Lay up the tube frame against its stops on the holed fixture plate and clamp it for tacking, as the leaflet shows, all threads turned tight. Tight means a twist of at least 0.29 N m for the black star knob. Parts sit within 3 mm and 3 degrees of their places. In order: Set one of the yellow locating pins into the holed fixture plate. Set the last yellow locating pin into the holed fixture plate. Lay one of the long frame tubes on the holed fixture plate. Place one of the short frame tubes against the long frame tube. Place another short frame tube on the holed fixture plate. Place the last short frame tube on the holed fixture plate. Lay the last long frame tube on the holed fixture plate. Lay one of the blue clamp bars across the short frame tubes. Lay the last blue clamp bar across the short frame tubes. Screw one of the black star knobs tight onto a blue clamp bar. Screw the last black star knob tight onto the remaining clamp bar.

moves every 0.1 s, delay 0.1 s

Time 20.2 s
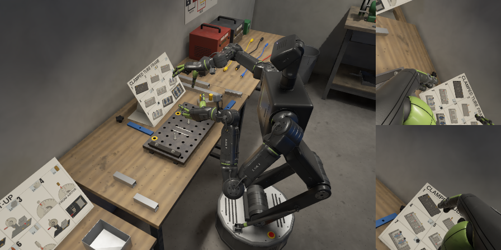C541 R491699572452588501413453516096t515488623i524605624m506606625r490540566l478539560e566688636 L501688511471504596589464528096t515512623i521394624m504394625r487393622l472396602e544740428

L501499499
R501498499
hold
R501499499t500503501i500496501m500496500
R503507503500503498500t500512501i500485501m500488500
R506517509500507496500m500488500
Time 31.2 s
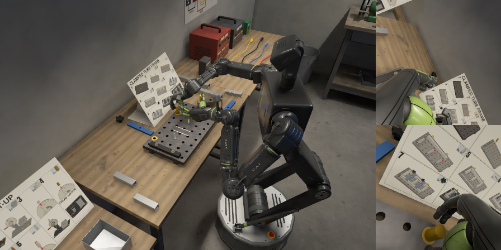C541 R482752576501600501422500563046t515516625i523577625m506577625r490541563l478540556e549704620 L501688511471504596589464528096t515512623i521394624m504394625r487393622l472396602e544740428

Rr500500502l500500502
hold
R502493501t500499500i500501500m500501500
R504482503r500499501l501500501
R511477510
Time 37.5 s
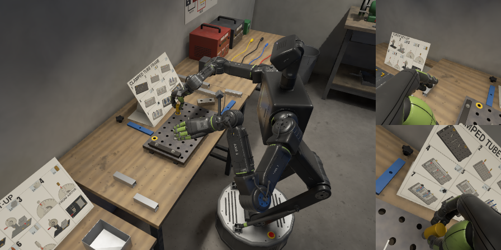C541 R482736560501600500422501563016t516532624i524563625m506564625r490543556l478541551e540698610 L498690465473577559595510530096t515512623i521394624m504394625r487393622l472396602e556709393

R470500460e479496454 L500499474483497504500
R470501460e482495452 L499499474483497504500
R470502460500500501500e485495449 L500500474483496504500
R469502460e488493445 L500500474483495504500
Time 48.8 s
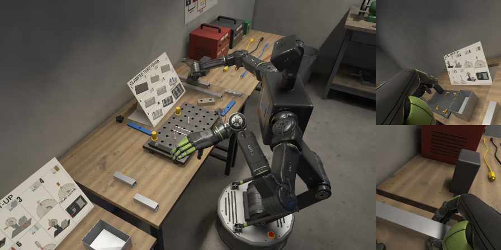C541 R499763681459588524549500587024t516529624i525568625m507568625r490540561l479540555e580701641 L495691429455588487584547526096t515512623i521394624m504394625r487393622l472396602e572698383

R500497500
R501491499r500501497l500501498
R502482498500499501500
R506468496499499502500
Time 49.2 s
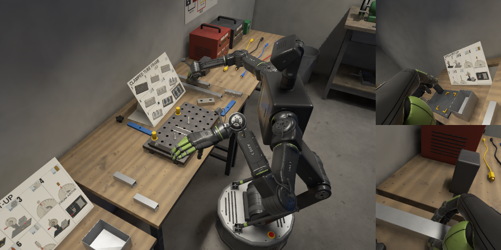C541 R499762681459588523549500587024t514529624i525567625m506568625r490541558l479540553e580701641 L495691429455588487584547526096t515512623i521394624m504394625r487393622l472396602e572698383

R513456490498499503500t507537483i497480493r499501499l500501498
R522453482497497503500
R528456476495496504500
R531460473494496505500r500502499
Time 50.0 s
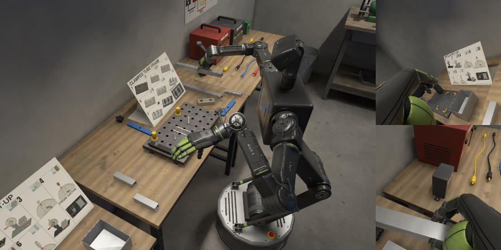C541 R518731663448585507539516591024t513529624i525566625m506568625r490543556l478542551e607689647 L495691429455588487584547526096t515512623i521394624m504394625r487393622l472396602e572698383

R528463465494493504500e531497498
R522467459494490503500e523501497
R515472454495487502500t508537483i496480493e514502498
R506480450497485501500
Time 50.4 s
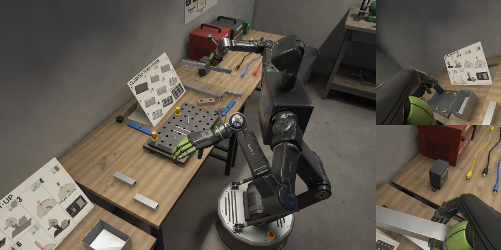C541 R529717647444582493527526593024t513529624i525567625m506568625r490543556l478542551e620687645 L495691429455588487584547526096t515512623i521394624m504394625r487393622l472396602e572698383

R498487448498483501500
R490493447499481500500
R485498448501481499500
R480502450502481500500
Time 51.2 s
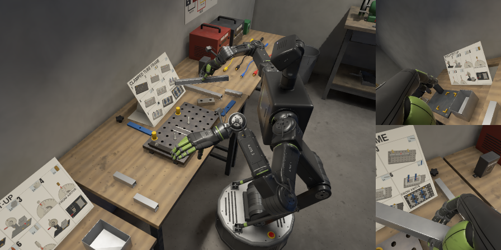C541 R517717604455584469476523594024t515529624i523567626m505567625r490543556l478542551e601688647 L495691429455588487584547526096t515512623i521394624m504394625r487393622l472396602e572698383

R471513456504482501500e455505492
R471514457505482502500e457505488
R471514457505482503500e458507485
R472514457504482503500e460509482
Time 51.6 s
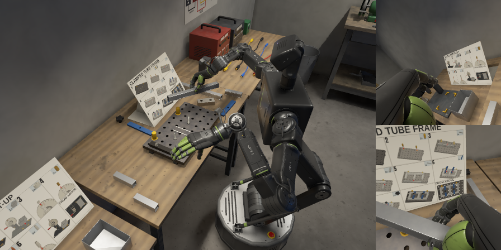C541 R505725585463586463451516586024t515528624i523567626m505567625r490543556l478542551e581691643 L495691429455588487584547526096t515512623i521394624m504394625r487393622l472396602e572698383

R472514457504482503500e463509482
R471514457504482503500e463509478
R471515458504482503500e466510477
R471514458504483504500e468509476
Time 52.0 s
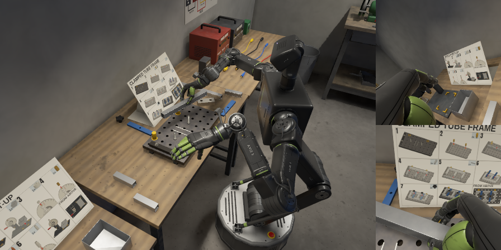C541 R492732566471587460429509570024t515528624i523567626m505567625r490543556l478542551e564695635 L495691429455588487584547526096t515512623i521394624m504394625r487393622l472396602e572698383

R472515460504483504500e471510475
R477521466503485504500e478514478
R483525475502489503500e485514483
R491525487501494502500e493513490
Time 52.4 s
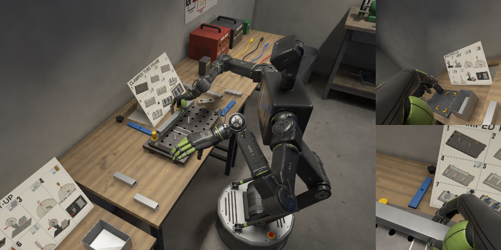C541 R481742549477588458415502552024t516528624i523567626m505567625r490543556l478542551e552700624 L495692428455588487584547526096t515512623i521394624m504394625r487393622l472396602e572698383

R497518496e498511495
R500509501e501506500
R501501502t505537483m500483493e501501501
Re500499500
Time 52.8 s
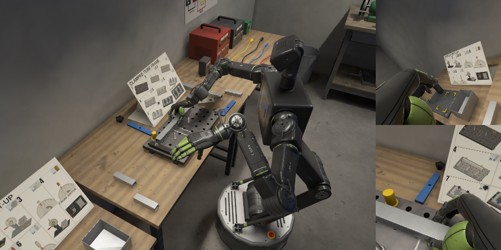C541 R479750546477588458413501549024t516528624i523567626m505567625r490543556l478542551e550705621 L495691428455588487584547526096t515512623i521394624m504394625r487393622l472396602e572698383

hold
hold
hold
R501496502
R501496503
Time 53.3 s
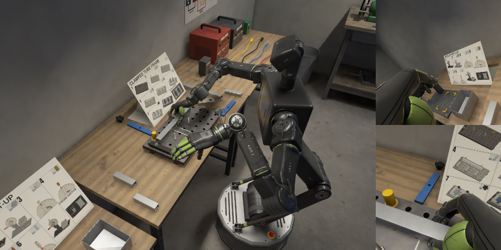C541 R479750546477588458413501549024t515528624i523567626m506567625r490543556l478542551e550705621 L495691428455588487584547526096t515512623i521394624m504394625r487393622l472396602e572698383

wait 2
R502497501
hold
R499499501500499501500
R494503501499499502500
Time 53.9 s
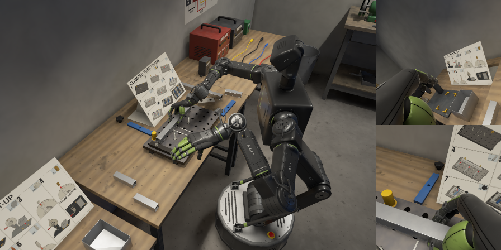C541 R479750547477588458413501549024t515528624i523567626m506567625r490543556l478542551e550704622 L495691428455588487584547526096t515512623i521394624m504394625r487393622l472396602e572698383

R492506500
R494505500499500502500
R496502500
R496500500
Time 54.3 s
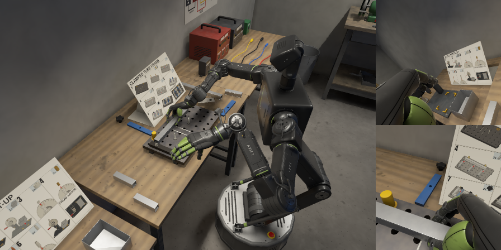C541 R476753547475587457412499548024t515528624i523567626m506567625r490543556l478542551e550706621 L495692428455588487584547526096t515512623i521394624m504394625r487393622l472396602e572698383

R496498499
R496498499t504537483
R496498499
hold
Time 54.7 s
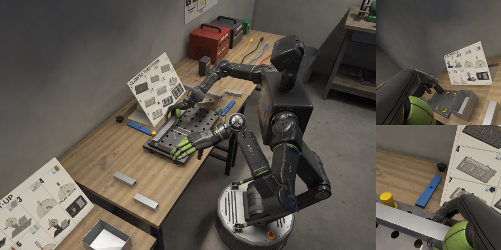C541 R474753546475587457412499548024t515528624i523567626m506567625r490543556l478542551e549707620 L495691428455588487584547526096t515512623i521394624m504394625r487393622l472396602e572698383

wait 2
R499499500t502520494i499490497m500491497
R499498500t500501500i500501500m500500501
Rt500498500i500502500m500502500
Rt500497500i500505500m500505500
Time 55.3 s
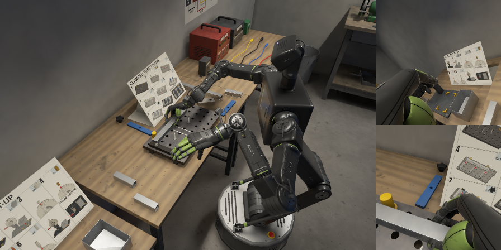C541 R473753546475587457413499549025t514526624i522567625m506567625r490543556l478542551e549707620 L495691429455588487584547526096t515512623i521394624m504394625r487393622l472396602e572698383

Rt502491499i500511500m500511499r500499502l500499501
Rt502487499i501511500m500511500r500496504l501498505
R502500501t502489500r500499505l500499504
Rt501496500r500499503l501498504
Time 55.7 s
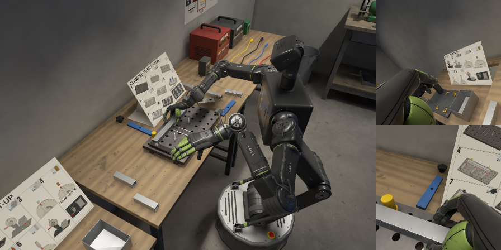C541 R473753546475587457412499548044t514518624i523577626m506577625r490542558l478540552e549707619 L495692428455588487584547526096t515512623i521394624m504394625r487393622l472396602e572698383

R502501501r500501504l500499504
R502501501t500502500l501499504
Rr500501503l500501503
Rr500500502l501500502
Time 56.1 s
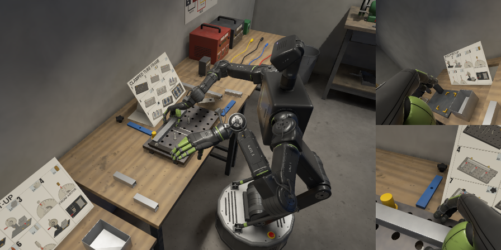C541 R473753546475587457412499548051t515514624i523580626m506579625r490541563l478539558e549707619 L495691428455588487584547526096t515512623i521394624m504394625r487393622l472396602e572698383

R502499501l500500501
Rr500499501
Rr500499501
Li501500500r500505501
Lm501500500r500528499l501515506
Li502500500m502500500r501560478l505546502
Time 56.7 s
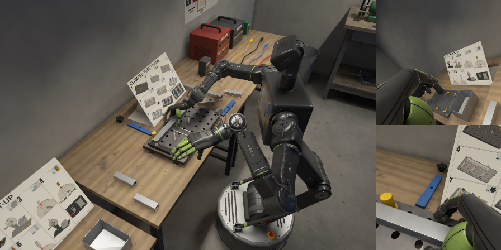C541 R473753546475587457412499548051t515514624i523580626m506579625r490540565l478539559e549707620 L495691428455588487584547526096t515512623i521394624m504394625r487394622l472396602e572698383

Lr502559452l507563478
Lr504535447l506548454
Ll503521458
Ll501502479
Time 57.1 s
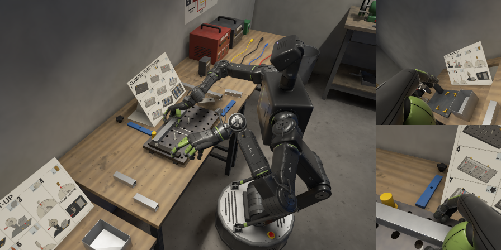C541 R473753546475587457412499548051t515514624i523580626m506579625r490540566l478539559e549707620 L495691428455588487584547526096t515512623i523394624m506394625r490460579l478460584e572698383

Lr500500498l500498494
Lr500500499l500499497e502496499
Ll500499497e506490497
Le508486496
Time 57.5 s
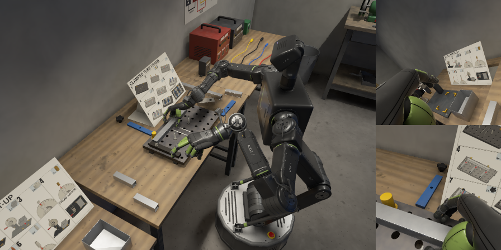C541 R473753546475587457412499548051t515514624i523580626m506579625r490540566l478539559e549707620 L495692428455588487584547526096t515512623i523394624m506394625r490460567l478461561e572697383

Ll501500499e508487496
Le506489497
Le505490497
Le505491498
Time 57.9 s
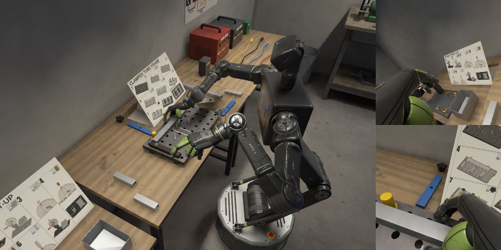C541 R474753546475587457412499548051t515514624i523580626m506579625r490540566l478539559e549707620 L495691428455588487584547526096t515512623i523394624m506394625r490460566l479461560e575692382

hold
Re499500500 Le504493499
R501500501
Re500500501 Le504493499
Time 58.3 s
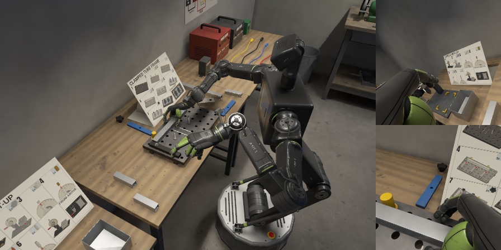C541 R473753546475587457412499548051t515514624i523580626m506579625r490540566l478539559e549707620 L495692429455588487585547526096t515512623i523394624m506394625r490460566l479461560e577688381

hold
Le504494500
hold
hold
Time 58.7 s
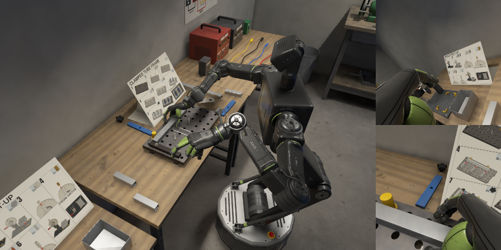C541 R473753546475587457412499548051t515514624i523580626m506579625r490540566l478539559e549707620 L495692428455588487584547526096t515512623i523394624m506394625r490460566l479461560e578686381

hold
hold
R502486502 L491506505503498499500t500496501i501506501m500505500
R504473506501500501500 L480515509505495498500t500488501i501515501m500512500
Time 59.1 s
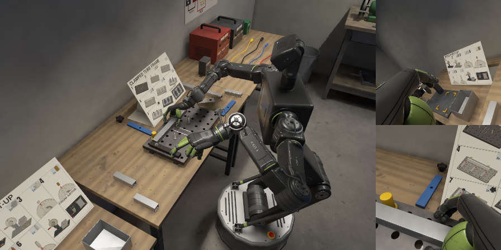C541 R473753546475587457412499548051t515514624i523580626m506579625r490540566l478539559e549706620 L495691428455588487584547526096t515512623i523394624m506394625r490460566l479461560e579686381

R508466516504500501500 L470523513507493497500t500489501i500514501m500512500
R514464525507500502500 L464528515508492496500t500487500i500512500m500512500
R519465532509501502500e517478520 L462530516509492496500t500488500i500511500m500512500
R522467535510501503500e520476520 L462530516510491497500t500487500i500510500m500512500
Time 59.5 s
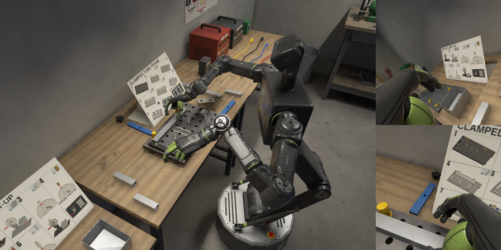C541 R476741552473588462413495548051t515514624i524580626m506580625r490540566l478539559e552700624 L483701433460591492583539538076t515500624i524410626m506407625r490460566l479461560e566687385

R522469536511501503500 L463529515510491498500t500494500i500504500m500506500
R522470536511501502500 L463529514510490498500t500495500i500503500m500505500
R522469536510501502500 L462530514511490499500t500498500m500501500e469511524
R522470536510501503500 L461530514511490499500t500487499i499507499m500506499r500500498l500500498e472512524
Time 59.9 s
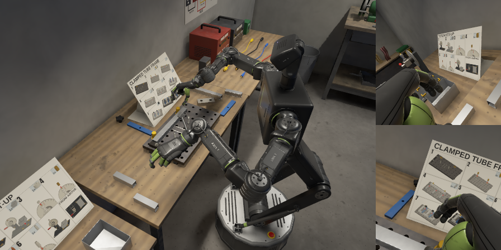C541 R485727568469592476414483548051t515514624i524580626m506580625r490540566l478539559e562691633 L466715440466594501579528555056t515489624i524419626m506417625r490460566l479461560e551692394

R522470536511502503500 L462530514510490500500t500495500i500503500m500503500r500500499l500500499e473513526
R522470535511502502500 L463531514510490500500t501486498i499507499m500508498r500500498l500500498e474515528
R521469535510502502500 L463530514511490501500t500505500i500497500m501499500r500500501l500500501e476514529
R522470536510503503500 L462531513511489501500
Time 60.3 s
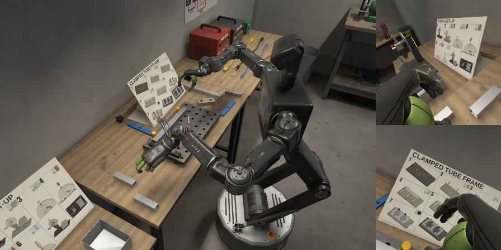C541 R494715584465593492416472547051t515514624i524580626m506580625r490540566l478539559e575686640 L449728446466594511570517569042t515480624i523424625m506423625r490460565l479461558e539697405

R522470536510503503500 L462530513511489502500t499509501
R521470535510503503500 L464530513511489503500m500498501
R521470534510503503500 L467532512510489503500
R520472531509503502500 L473533510508491503500
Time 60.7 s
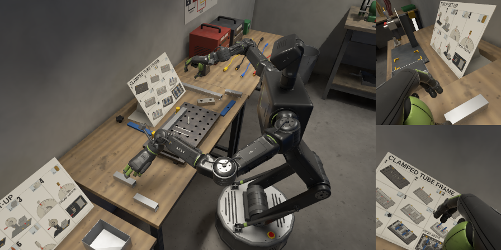C541 R503702600460592507419462545051t515514624i524580626m506580625r490540566l478539559e589684645 L433742453463591520558505582050t515486624i523421625m507421625r490460566l479461559e529704420

R516478525507503502500 L483529506505494502500
R512484518505502502500 L493523501
R507491508503501501500 L498511499
hold
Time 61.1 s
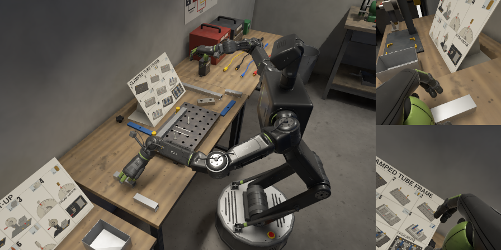C541 R509693612458589518422454544051t515514624i524580626m506580625r490540566l478539559e599684646 L424755456459588524550500587051t515486624i523421625m507420626r490460566l479461559e526710431

L500499499
hold
hold
R501499500
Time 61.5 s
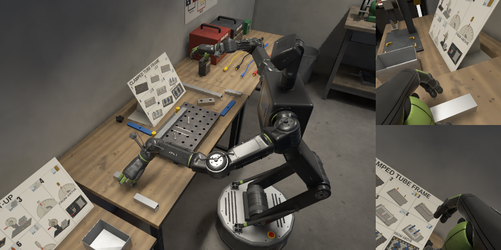C541 R510692613458589519423454543051t515514624i524580626m506580625r490540566l478539559e600684646 L424756456459588524550500587051t515486624i523421625m507420626r490460566l479461559e526710432

L501498498
hold
hold
hold
L501502499t500494500i500504500m500505500
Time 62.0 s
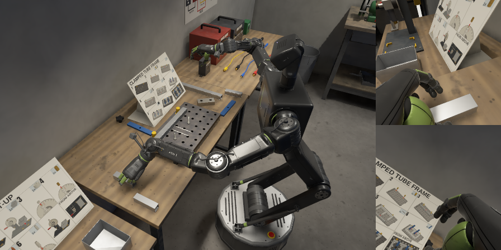C541 R510692613458589519423454544051t515514624i524580626m506580625r490540566l478539559e600684646 L424756456459588524550500587051t515486624i523421625m507420626r490460566l479461559e526710432

L501506499501500501500
L502509499i500504500m500505500e500502500
L502511499t500496500i500504500m500506500
L501511499t500496500i500504500m500505500
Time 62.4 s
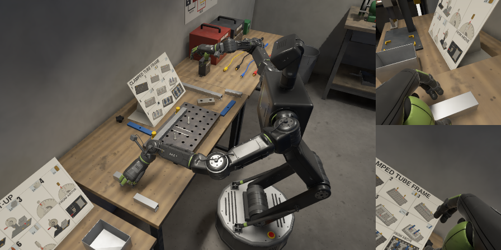C541 R510692613458589519423454544051t515514624i524580626m506580625r490540566l478539559e600684646 L424759456458587524550500587041t515481624i523425625m506425626r490460566l479461559e526711431

L501510499t500496500i500504500m500506500
L501507499t500496500i500504500m500506500
L501504499t500496500i500504500m500506500
Lt500496500i501504500m500506500
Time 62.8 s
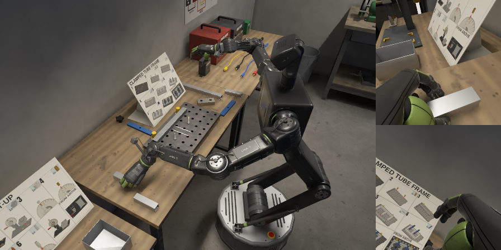C541 R510692613458589519423454544051t515514624i524580626m506580625r490540566l478539559e600684646 L424763456458587524550500587030t515477625i523430625m506433626r490460566l479461559e526713432

Lt500501500i501504501m500501500
Li500504500
Li500505500
hold
Lt501483496i499507498m499508497r500500499l500500499
